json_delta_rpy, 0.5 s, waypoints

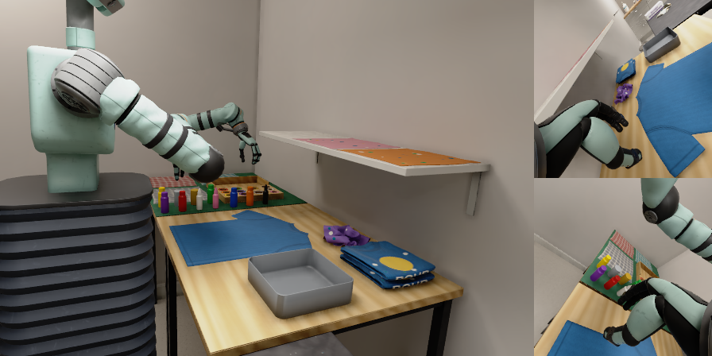R 269 179 973, 1 0 -100, 30 95 0, 39, tips 13 13 104, 18 65 106, 3 65 105. L 555 264 1002, 0 0 -100, -56 83 0, 39, tips 12 -14 104, 18 -65 106, 4 -65 105. Base. Camera 90 -1040 1242, 38 90 -22, 92 -38 4

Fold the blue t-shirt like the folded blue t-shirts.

{"right": {"position": {"x": 0.1, "y": 0.3, "z": -127.6}, "rotation": {"roll": 0.0, "pitch": 0.8, "yaw": 0.1}, "thumb": {"thumb_x": 0.1, "thumb_y": -0.8, "thumb_z": 0.1}, "index": {"index_x": 0.0, "index_y": 0.2, "index_z": 0.0}, "middle": {"middle_x": 0.0, "middle_y": 0.5, "middle_z": 0.1}}, "left": {"position": {"x": 0.6, "y": 0.0, "z": -128.7}, "rotation": {"roll": -0.4, "pitch": 0.5, "yaw": 0.0}, "thumb": {"thumb_x": -0.1, "thumb_y": 0.2, "thumb_z": 0.0}, "index": {"index_x": 0.0, "index_y": 0.1, "index_z": 0.0}, "middle": {"middle_x": 0.0, "middle_y": -0.2, "middle_z": 0.0}}, "base": {"forward": -0.1, "left": -0.1, "turn_left": 0.0}}
